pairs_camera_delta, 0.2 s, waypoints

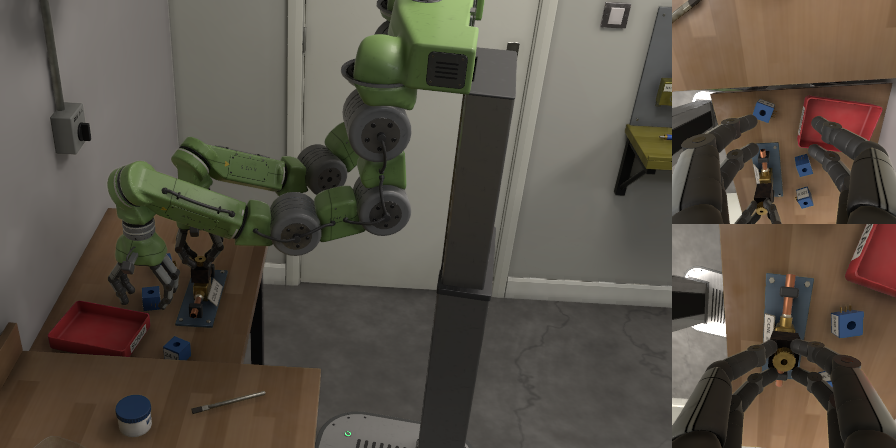R -306 77 1839, -4 85 53, -100 1 -9, 14, tips 18 -15 146, 18 15 147, -18 16 146, -18 -15 147. L -377 142 1621, -4 84 54, -99 -10 9, 60, tips 18 38 147, 18 -38 147, -18 -38 147, -18 38 147. Base. Camera 1164, 4 -85 -53

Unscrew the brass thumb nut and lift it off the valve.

R: position x=+0 y=+0 z=+0 rotation rx=-0.8 ry=+19.3 rz=+12.0 grip=-9 thumb thumb_x=+0 thumb_y=+5 thumb_z=+0 index index_x=+0 index_y=-5 index_z=+0 middle middle_x=+0 middle_y=-4 middle_z=+0 ring ring_x=+0 ring_y=+5 ring_z=+0 | L: position x=+0 y=+0 z=+0 grip=+1 thumb thumb_x=+0 thumb_y=+0 thumb_z=+0 index index_x=+0 index_y=+0 index_z=+0 middle middle_x=+0 middle_y=+0 middle_z=+0 ring ring_x=+0 ring_y=+0 ring_z=+0 | base forward=+0 left=+0 turn_left=+0.0
